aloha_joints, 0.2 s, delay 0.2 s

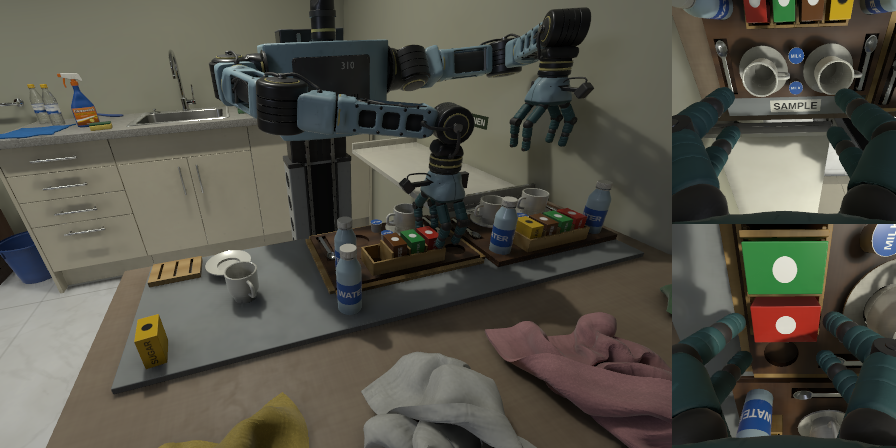R joints 83 -9 -95 63 86 -84 -107, 450 115 77, 0 -1 -100, -100 0 0, 61, tips 18 -38 131, 19 39 131, -19 37 131, -19 -37 131. L joints 122 87 -109 114 -84 101 -65, 390 398 222, 0 0 -100, -5 -100 0, 79, tips 19 48 131, 19 -47 132, -19 -48 131, -19 48 131. Torso joints 682. Base. Camera 984 -259 420, -86 25 -45, 30 95 -4
[2.130, 1.522, -1.908, 1.998, -1.460, 1.758, -1.136, 0.71, 0.019, 0.048, 0.131, 0.019, -0.047, 0.132, -0.019, -0.048, 0.131, -0.019, 0.048, 0.131, 1.452, -0.160, -1.664, 1.108, 1.497, -1.461, -1.869, 0.54, 0.018, -0.038, 0.131, 0.019, 0.039, 0.131, -0.019, 0.037, 0.131, -0.019, -0.037, 0.131, 0.682, 0.000, 0.000, 0.000]

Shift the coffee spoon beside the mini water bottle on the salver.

[2.128, 1.522, -1.909, 2.000, -1.462, 1.755, -1.134, 0.71, 0.019, 0.048, 0.132, 0.019, -0.047, 0.131, -0.019, -0.048, 0.131, -0.019, 0.048, 0.131, 1.512, 0.004, -1.604, 1.391, 1.520, -1.532, -1.576, 0.45, 0.018, -0.033, 0.131, 0.019, 0.034, 0.131, -0.019, 0.032, 0.132, -0.019, -0.032, 0.132, 0.683, 0.000, 0.000, 0.000]
